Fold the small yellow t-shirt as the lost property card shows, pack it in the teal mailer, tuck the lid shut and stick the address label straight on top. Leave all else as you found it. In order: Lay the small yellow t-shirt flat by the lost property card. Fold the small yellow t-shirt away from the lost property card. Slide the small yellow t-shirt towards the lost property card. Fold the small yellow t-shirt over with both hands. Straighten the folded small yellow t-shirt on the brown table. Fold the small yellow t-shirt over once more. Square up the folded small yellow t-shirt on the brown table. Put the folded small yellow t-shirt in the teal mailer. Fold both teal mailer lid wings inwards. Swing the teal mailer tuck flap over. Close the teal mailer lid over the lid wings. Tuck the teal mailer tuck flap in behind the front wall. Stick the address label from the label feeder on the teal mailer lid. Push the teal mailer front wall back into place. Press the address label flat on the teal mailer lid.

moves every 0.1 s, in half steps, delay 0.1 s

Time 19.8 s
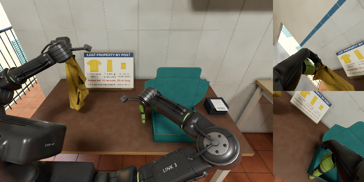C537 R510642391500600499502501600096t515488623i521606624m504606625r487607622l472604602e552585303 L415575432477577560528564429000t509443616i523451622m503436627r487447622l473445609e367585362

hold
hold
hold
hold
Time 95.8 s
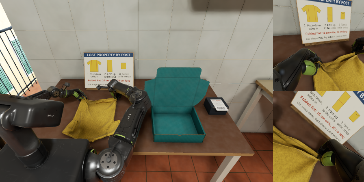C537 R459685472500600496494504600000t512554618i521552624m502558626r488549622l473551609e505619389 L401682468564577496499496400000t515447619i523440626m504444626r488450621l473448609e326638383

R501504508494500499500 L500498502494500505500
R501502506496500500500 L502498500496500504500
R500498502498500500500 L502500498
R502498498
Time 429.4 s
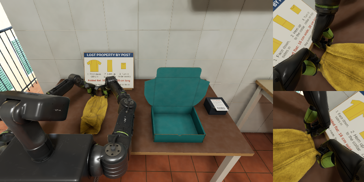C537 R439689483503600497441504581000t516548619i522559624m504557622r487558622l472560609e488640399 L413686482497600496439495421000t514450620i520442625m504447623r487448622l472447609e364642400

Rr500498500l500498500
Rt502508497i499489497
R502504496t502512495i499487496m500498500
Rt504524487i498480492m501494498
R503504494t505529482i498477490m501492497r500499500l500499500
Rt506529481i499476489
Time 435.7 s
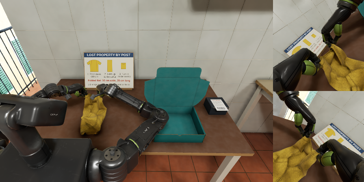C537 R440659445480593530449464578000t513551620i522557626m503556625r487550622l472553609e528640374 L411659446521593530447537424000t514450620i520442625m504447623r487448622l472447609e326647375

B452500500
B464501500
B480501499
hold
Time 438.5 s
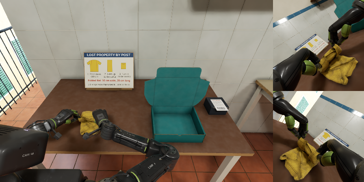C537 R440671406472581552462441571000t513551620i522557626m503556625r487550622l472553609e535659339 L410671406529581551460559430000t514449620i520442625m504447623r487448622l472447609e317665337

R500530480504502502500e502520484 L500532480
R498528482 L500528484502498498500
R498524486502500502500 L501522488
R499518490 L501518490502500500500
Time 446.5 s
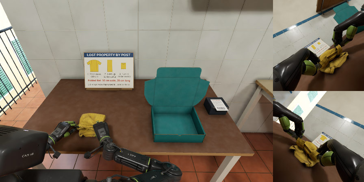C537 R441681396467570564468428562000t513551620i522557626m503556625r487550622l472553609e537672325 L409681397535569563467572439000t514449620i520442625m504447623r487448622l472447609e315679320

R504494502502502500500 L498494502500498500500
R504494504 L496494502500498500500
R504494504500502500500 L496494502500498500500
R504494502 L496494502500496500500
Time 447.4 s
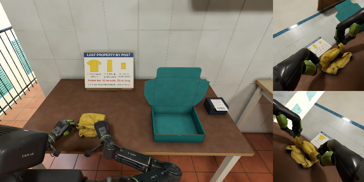C537 R442679398469569565470428562000t513551620i522557626m503556625r487550622l472553609e537672326 L407679398532570564469572438000t514449620i520442625m504447623r487448622l472447609e316678321

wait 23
R500498500 L500498500
R500498502 L500498502 B499500500
R500498504 L500498504 B497500500
R501498506 L501498506 B496500500
R501498508 L501496508 B495500500
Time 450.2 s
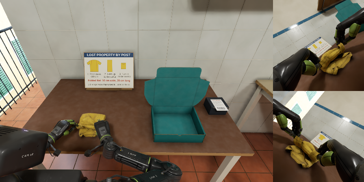C537 R442679398469569565470428563000t513551620i522557626m503556625r487550622l472553609e537672325 L407679399533570564469572438000t514449620i520442625m504447623r487448622l472447609e316678320

R501498512 L499498512 B493500500
R502498514 L500498514 B492500500
R500496514 L500498514 B491501500
R500498518 L500498518 B490501500
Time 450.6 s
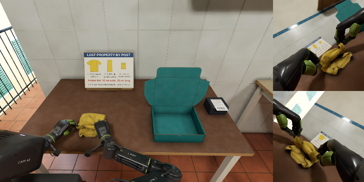C537 R442679398469569565470428562000t513551620i522557626m503556625r487550622l472553609e536672324 L407679398532570564469572438000t514449620i520442625m504447623r487448622l472447609e316678319

R500498520 L500498520 B489500500
R502496522e497492512 L502496522 B489500500
R503496524e498490514 L502496522 B488501500
R501498526 L501498526 B486501500
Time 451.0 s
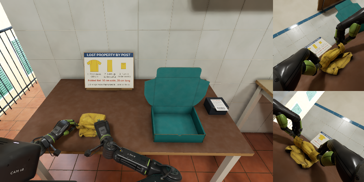C537 R442679398469569565470428562000t513551620i522557626m503556625r487550622l472553609e535671321 L407679399532570564469572438000t514449620i520442625m504447623r487448622l472447609e317678317

R499498526 L499498526 B485500500
R501498526 L501496526502498500500 B485500500
R503498528 L503498528 B485501500
R504498532 L502498532 B484501500
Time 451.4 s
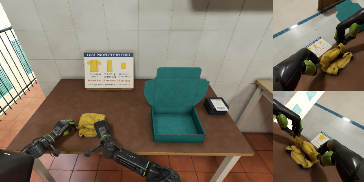C537 R442679398469569565470428562000t513551620i522557626m503556625r487550622l472553609e533670318 L407679398532569565469572438000t514449620i520442625m504447623r487448622l472447609e319677314

R501496530 L500498532 B484501500
R501496530 L501496530e506488521 B483500500
R502496532 L501496530e506488521 B483500500
R502498532500500502500 L502496532 B483501500
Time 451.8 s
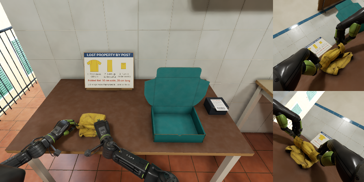C537 R442679398469569565470428563000t513551620i522557626m503556625r487550622l472553609e531669314 L407679399532569565469572438000t514449620i520442625m504447623r487448622l472447609e321676311

R502498532 L502498532 B483501500
R502498532 L500498532 B483501500
R501496530 L501496530 B483500500
R502498532 L502496532 B483500500
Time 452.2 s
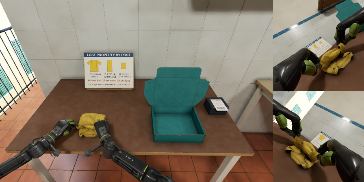C537 R442679398469569565470428563000t513551620i522557626m503556625r487550622l472553609e528668309 L407680399532569564469572438000t514449620i520442625m504447623r487448622l472447609e323675308

R502498532 L502498532 B484501500
R501498530e490488517 L501498530 B484501500
R499496528 L499498528 B484501500
R501496526 L501496526 B485500500
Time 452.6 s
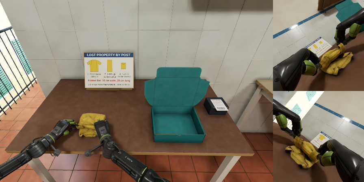C537 R442679398469569565470428563000t513551620i522557626m503556625r487550622l472553609e526667306 L407680399532569564469572438000t514449620i520442625m504447623r487448622l472447609e325673305

R503498526 L503496526 B486500500
R503498526 L503498526 B487500500
R501498524 L501498524 B487501500
R500496520 L500496520 B488501500
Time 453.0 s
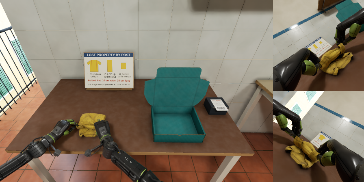C537 R442679398469569565470428563000t513551620i522557626m503556625r487550622l472553609e523666303 L407679399532569565469572438000t514449620i520442625m504447623r487448622l472447609e328672302

R500496518 L500496518 B489501500
R500498516 L500496518 B490500500
R502500516 L500498516 B491500500
R502498514 L501498512 B493500500
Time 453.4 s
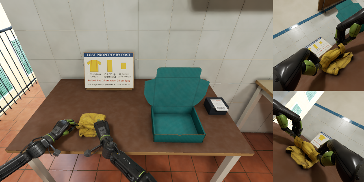C537 R442679398469569565470428562000t513551620i522557626m503556625r487550622l472553609e521665300 L407679399532569565469572438000t514449620i520442625m504447623r487448622l472447609e329671300

R501496510 L501498510 B494500500
R499498508 L499498508 B495500500
R501498506 L501496506 B496500500
R500496502 L500496504 B497500500
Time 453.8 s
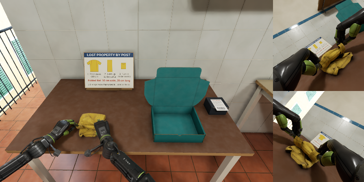C537 R442679398469569565470428562000t513551620i522557626m503556625r487550622l472553609e519664298 L407679399532569565469572438000t514449620i520442625m504447623r487448622l472447609e331670298

hold
R500498500
hold
hold
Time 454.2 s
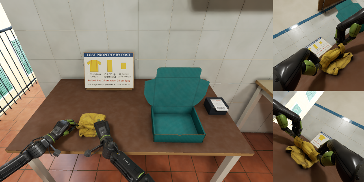C537 R442679398469569565470428562000t513551620i522557626m503556625r487550622l472553609e519664298 L407679399532569565469572438000t514449620i520442625m504447623r487448622l472447609e331670298

hold
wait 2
R498500498498500498500 L502500498498500500500
R498502498496500496500 L504502500494500503500
R496502498492500497500 L506502499492500505500
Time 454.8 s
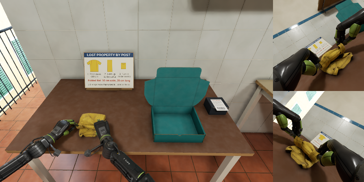C537 R442680398469570565470428563000t513551620i522557626m503556625r487550622l472553609e519664298 L407680398532570564469572438000t514449620i520442625m504447623r487448622l472447609e331669298

R496504496489502495500t508529481i497475488 L506502497491502505500t507471481
R497504492489502495500t506519488i497481491m501493496r500502500l500502500 L503504494491502505500t505481489i500519492m501504498r500498500l500498500
R499502488491500495500t504499500i498494497m501500499r500508500l500506500 L501502490491500505500t502501500i501506498m500497501r500493500l500493501
R500500486494500497500t503482504i500504499m501505500r500511500l500510500 L500502484492500503500t501517504i500498500m500491502r500491500l501492500
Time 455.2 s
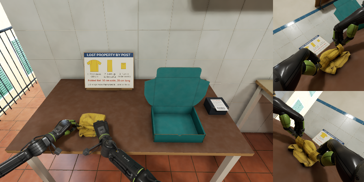C537 R441681398472574561468433567000t512551620i522557626m503556625r487550622l472553609e519659300 L408681398530574560466567434000t514449620i520442625m504447623r487448622l472447609e330665301

R498500486496500498500t505480505i503505500m501505501l500507500 L500500484494500503500t500519505i499497500m500491502r500492500l500493500
R498500486496500498500t505477504i502507500m501507500r500507500l501508500 L500500484t501523504i499493500m500490501r500493500l500493500
R500498486496500498500t501488502i501506501r500505500l501506500 L500498484498500500500t500512501i500494500m500495500r500495500l500494500
R500498484496500498500t500496500i500503500m500503500 L498500486496500500500t500504500i500497500
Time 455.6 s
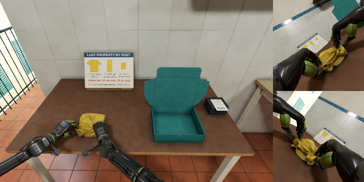C537 R441682395474578557467437571015t515532624i521562625m504562625r487562622l472562609e520657301 L408682395528578556465563431015t515468624i521439625m504438625r487438622l472437609e329663301

R498498484t499501500 L500498486i500499500r500498500
R498498484498500498500 L502496484498500502500t500498500l500499500
R500498484 L500498484498500502500
R500498484498500498500 L500498484
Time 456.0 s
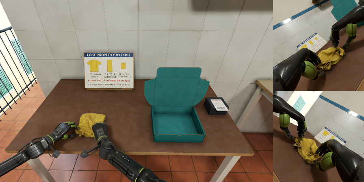C537 R441682392474579555466439572022t515528624i521565625m504565625r487565622l473567609e522656300 L408682392527579554464561429022t515472624i521435625m504435625r487435622l473433609e328663300

R500500484r500501500l500501500 L498500486498500500500
R498498486m500501500 L498498486
R499498488498500500500 L499498488498500502500
R499498490 L501498490498500502500
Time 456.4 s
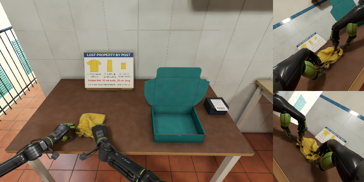C537 R441682389475580554466440573021t515528624i521565625m504565625r487566622l473568609e523656299 L408682389527580553464560428021t515471624i521435625m504435625r487435622l472433609e326663299

L501496492
R500498496
hold
hold
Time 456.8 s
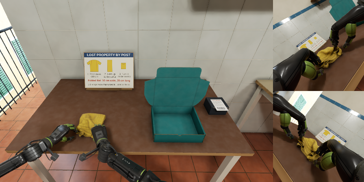C537 R441682388475581554466441573022t515528624i521565625m504566625r487566622l473568609e524656299 L408682388526581553463559428021t515471624i521435625m504435625r487435622l472433609e326663299

hold
R501488492498500498500t500501500m500499500r500499500l500499500 L499490494498500500500i500501500r500501500
R503478488498498498500t500504500i500496500m500495500r500495500l500496500 L499480488494500503500t500496500i500504500m500504500r500504500l500504500
R503466488496496496500t501511497i499495499m500497499r500494500l500495500 L499466488491502505500t501489497i500506498m500502499
R499460494494492497500t500504500i500496500m500496500e508446513 L501460494485502508500t500496500i500505500m500504500r500505500l500504500
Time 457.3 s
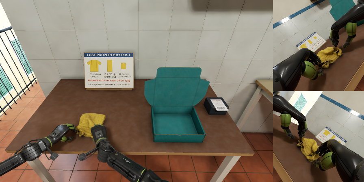C537 R441680386475581553465442574020t515530624i521564625m504564625r487565622l473567609e525654299 L408680387526582551463557427020t515471624i521436625m504436625r487436622l472433609e325661299

R494458503491488495500t500503500i500496500m500495500r500495500l500495500 L504458500479504510500t500497500i500504500m500504500r500505500l500505500
R495462511489488495500m500496501r500494500l500495500 L506462503477504513500r500505500l500505500e514428535
R495468513491490495500t499502500i500496500m500495500r500494500l500495500 L507468505481504512500t499498500i500504500m500504500r500506500l500505500
R497478510496492496500t499503500i500496500m500495500r500494500l500495500 L506476503487502508500t499497500i500504500m500504500r500506500l500505500
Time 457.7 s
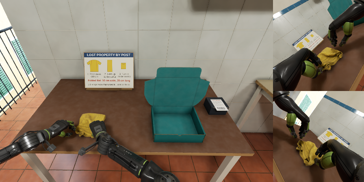C537 R441673387475585546458448574009t516535624i521559625m504559625r487558622l473560609e526642302 L408673387521590539458544421009t516465624i521442625m504441625r487442622l472440609e326648305

R497488506t500504500i500496500m500495500r500495500l500495500 L504488500492502503500i500504500m500504500r500506500l500505500
Ri500496500m500495500l500496500 Lt500497500i500505500m500504500l500505500
Rt500504500i500496500m500496500l500497500 Lt500497500i500504500m500505500
Rt500504500i500496500 Lt500497500
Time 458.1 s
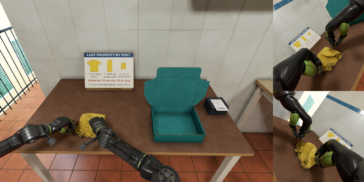C537 R440670389474587543455450574000t515539624i521554625m504553626r487551622l472554609e524637303 L409670387518593532455537419001t515462624i521446625m504445625r487449622l472446609e328644307

Rt500504500 Lt500497500 B501500500
Rt501511496i499494497m500497498 B508500500
Rt503526488i498485493m501493496 Lt502488495i499508497m500503498 B521500499
R500502504498500500500t502519491i499489495m501495497 Lt504473487i499516493m500507496 B533500499
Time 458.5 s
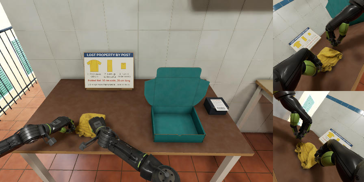C537 R440670389474586543455450574000t515542624i521552626m504550625r487551622l472553609e524637305 L409670387518593533455537419000t515460624i521448626m504449625r487449622l472448609e328644308

Rt502508497i501493498m500498499 Lt505469483i498519491m501509495 B541500499
Rt501500499i503497499m500500501 Lt504479491i500515494m501505498 B541500499
Lt503489495i501510496m500502499 B535500498
R499492490t500501499 Lt500499499i498504498m499500500 B522500499
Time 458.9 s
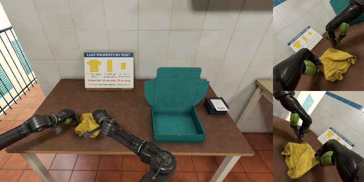C537 R441671406474587542455451574000t515544623i522552626m504550625r487551622l472553609e525637320 L410671405518593532455537419000t515454622i523449626m505451624r487449622l472448609e328644325

Rm500499499 Lt500504501i497500500m499500501
Lt500503500
hold
hold
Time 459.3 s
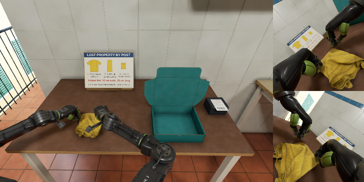C537 R441670411474587542455451574000t515542623i522552625m504549625r487551622l472553609e526637325 L410670410518593532455537419000t514457623i522449626m503450625r487449622l472448609e328644330

Lt501499500m501500499
hold
hold
hold
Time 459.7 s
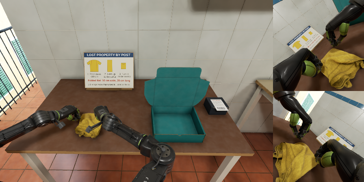C537 R441670411474587542455451574000t515542623i522552625m504549625r487551622l472553609e525637325 L410670410518593532455537419000t514458623i522449626m504450625r487449622l472448609e328644330

hold
hold
R491498511500496500500 L502498498498500502500i499502499
R483498524500492500500 L506498495494502503500
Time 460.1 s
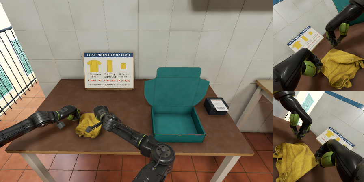C537 R441670411474587543455450574000t515542623i522552625m504549625r487551622l472553609e525637325 L410670409518593532455537419000t514458623i522449626m504450625r487449622l472448609e328644330

R474500537498486498500t501503500 L507498493491504505500
R467500544498482498500 L509500493489504507500
R467496544498484498500e443458533 L511498493489504507500e511492507
R470498538500486498500e445480526 L509498493489504507500e519488512
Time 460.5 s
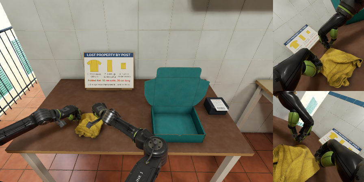C537 R436671418471588538448452570000t515542624i522552625m504549625r487551622l472553609e517631331 L411671408516595526452530418000t514458623i521449625m504450625r487449622l472448609e330641332

R470500534500486498500e450510524 L511500493489502507500e519484512
R467504532500484500500e446540522 L513502492489502507500
R465518526500484500500 L513510492487504510500
R464530522500484500500 L513512494487504510500
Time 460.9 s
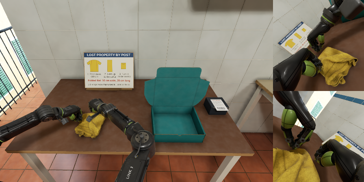C537 R429671426468588534440453565000t515542624i522552625m504549625r487551622l472553609e506632336 L414671407511598517449521417000t514458623i521449625m504450625r487449622l472448609e334639334

R468536516500486500500 L513514494491502507500
R477530509502490500500 L509512495492500505500
R486518502 L506506495
hold
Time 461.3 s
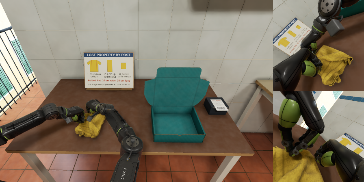C537 R422678430465589530434454559000t515542624i522552625m504549625r487551622l472553609e495643338 L416674406506599510447512416000t514458623i521449625m504450625r487449622l472448609e339638336

hold
R502496498500500500500
hold
hold
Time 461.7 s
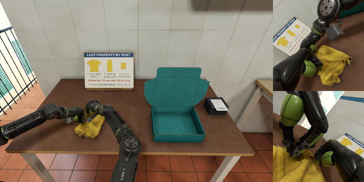C537 R421679430465588531433453558000t515542624i522552625m504549625r487551622l472553609e494644338 L416675406506599509447511416000t514458623i521449625m504450625r487449622l472448609e339638336

R500500498
R500504498
R500508498
R502508498
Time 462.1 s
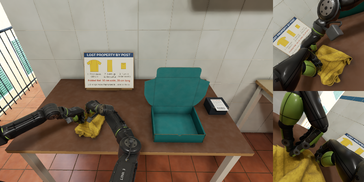C537 R421680431465588530433453558000t515542624i522552625m504549625r487551622l472553609e493644338 L416675406506599509447511416000t514458623i521449625m504450625r487449622l472448609e339638336

R502508498
R502510498i499496499m500498500r500496500l500498500
R500510498t502518493i498488496m501494498l500496500
R500510498t505533482i498480491m501490495
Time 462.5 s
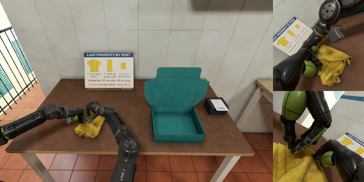C537 R421682431465588531433453558000t515542624i522552625m504549625r487551622l472553609e492646338 L416675406506599509447511416000t514458623i521449625m504450625r487449622l472448609e339638336

R500508498t507540474i498475487m501488493
R500508496
R500508496t507536476m501488493
R500508498
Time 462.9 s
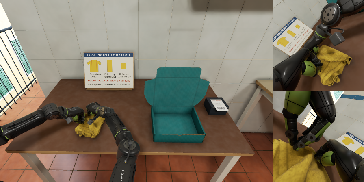C537 R421685431465588530433453558000t514548622i521552626m504548625r487547622l472549609e492647338 L416675406506599509447511416000t514458623i521449625m504450625r487449622l472448609e339638336

R500508498t507536476i498474486
R500510498m502488493
R502510498
R502508498
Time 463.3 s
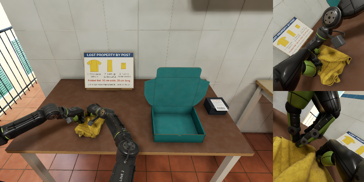C537 R421687431465588530433453558000t513549622i521552626m503548625r487547622l472549609e490649338 L416675406506599509447511416000t514458623i521449625m504450625r487449622l472448609e339638336

R502506498
hold
Li500502500
hold
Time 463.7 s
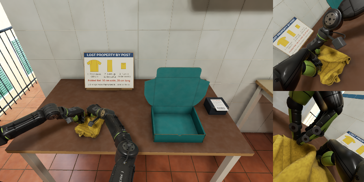C537 R421688431464588531433453558000t514549622i521552626m503548625r487547622l472549609e490650338 L416675406506599509447511416000t514458623i521449626m504450625r487449622l472448609e339638336

hold
L502502498
L502506498
L500508498500502500500
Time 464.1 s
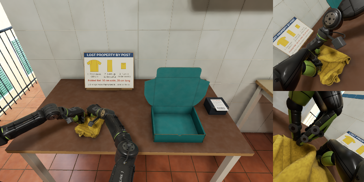C537 R421688431464588531433453558000t514549622i521552626m503548625r487547622l472549609e490650338 L416675406506599509447511416000t514458623i521449626m504450625r487449622l472448609e339638336

L500508498
R502504498500500500500 L500508500
L502510500
L502510498
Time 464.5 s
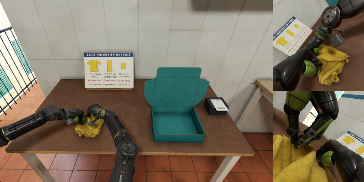C537 R421688431464588531433453557000t514549622i521552626m503548625r487547622l472549609e490650338 L416678406506599509446511417000t514458623i521449626m504450625r487449622l472448609e339639336

L500510498
L500508498
L500508498t503483493i499511495m500505498r500504500l500504500
L500508498t505468483i498519490m501509495
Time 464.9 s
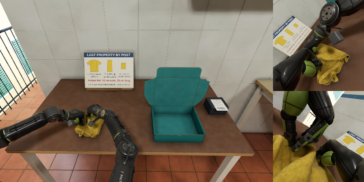C537 R421688431464588531433453557000t514549622i521552626m503548625r487547622l472549609e490650337 L416680406506599509446511417000t514458623i521449626m504450625r487449622l472448609e339640336

L500508498t507461476i497524487m501511494
L502508500l501501500
L502510500t507466478m499512493
L502510498t507467478
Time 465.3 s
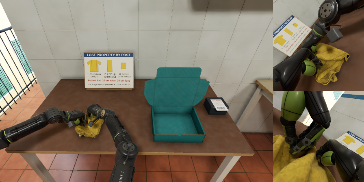C537 R421688431464588531433453557000t514549622i521552626m503548625r487547622l472549609e490650337 L416682406506599509446511417000t514452621i521449626m508449626r487453622l472451609e339641336

L500510496
L500508498
L500508498
L500510498
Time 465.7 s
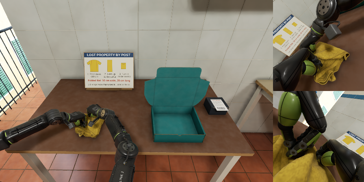C537 R421688431464588531433453557000t514549622i521552626m503548625r487547622l472549609e490650337 L416685406506599509446511417000t513451621i521451625m503449625r487453622l473451609e339643336

L500510496
L500508496
L502508496
L502510498
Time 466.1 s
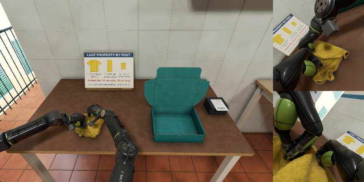C537 R421688431464588531433453557000t514549622i521552626m503548625r487547622l472549609e490650337 L416687405506599509446511417000t513451621i521451625m503449625r487453622l473451609e339644335

L500512496
R500498498500500500500 L500498498
hold
hold
